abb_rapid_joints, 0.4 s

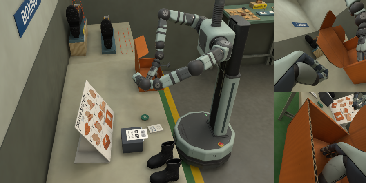R joints 110 7 34 106 6 20 -49, 471 10 793, 2 2 -100, 69 73 3, 81, tips 13 -9 103, 17 89 104, 4 90 106, -11 90 102. L joints 95 44 52 59 -23 -60 -67, 592 201 939, -7 -57 -82, -43 76 -49, 0, tips 11 -33 104, 18 -40 105, 4 -43 105, -10 -42 102. Torso joints 698. Base. Camera 747 1627 1890, -8 -81 -58, -99 11 -1
T_ROB_R: MoveAbsJ [109.9,7.2,34.1,105.8,6.4,20.5,-48.5], vmax, fine, tool0;
T_ROB_R: g_MoveTo 80.6;
T_ROB_R: Set_thumb [13.3,-8.8,102.7];
T_ROB_R: Set_index [17.4,89.3,104.1];
T_ROB_R: Set_middle [3.7,90.0,105.6];
T_ROB_R: Set_ring [-10.9,89.6,102.0];
T_ROB_L: MoveAbsJ [94.9,43.9,51.7,58.7,-22.5,-60.4,-66.8], vmax, fine, tool0;
T_ROB_L: g_MoveTo 0.0;
T_ROB_L: Set_thumb [11.2,-33.4,104.3];
T_ROB_L: Set_index [18.4,-39.7,104.7];
T_ROB_L: Set_middle [3.8,-42.5,104.8];
T_ROB_L: Set_ring [-10.2,-42.4,102.3];
Set_torso [698.0];
Set_base [0.0,0.0,0.0];

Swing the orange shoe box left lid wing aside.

T_ROB_R: MoveAbsJ [108.5,6.3,33.9,104.2,6.8,19.3,-48.3], vmax, fine, tool0;
T_ROB_R: Set_thumb [14.3,-6.3,102.8];
T_ROB_R: Set_index [17.4,89.5,104.5];
T_ROB_R: Set_middle [4.4,94.5,105.5];
T_ROB_R: Set_ring [-10.8,89.1,102.3];
T_ROB_L: MoveAbsJ [91.4,39.1,52.5,59.3,-23.6,-54.2,-67.4], vmax, fine, tool0;
T_ROB_L: Set_thumb [12.2,-36.6,103.4];
T_ROB_L: Set_index [18.6,-40.9,104.7];
T_ROB_L: Set_middle [3.3,-42.2,104.6];
T_ROB_L: Set_ring [-10.2,-42.6,102.3];
